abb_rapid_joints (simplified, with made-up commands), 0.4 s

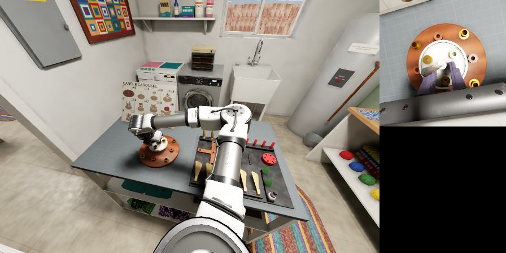R joints 15 101 -98 114 -108 82 102, 675 300 917, 42 0 -91, 0 -100 0, 28. Torso joints 646. Base. Camera 253 18 1445, 73 16 -66, 21 -98 0
MoveAbsJ [14.7,100.9,-98.2,113.6,-108.3,82.2,101.6], v10, fine, tool0;
g_MoveTo 27.8;
Set_torso [645.7];
Set_base [0.0,0.0,0.0];

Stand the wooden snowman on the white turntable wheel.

MoveAbsJ [16.3,104.7,-92.1,117.5,-101.7,86.2,102.5], v150, fine, tool0;
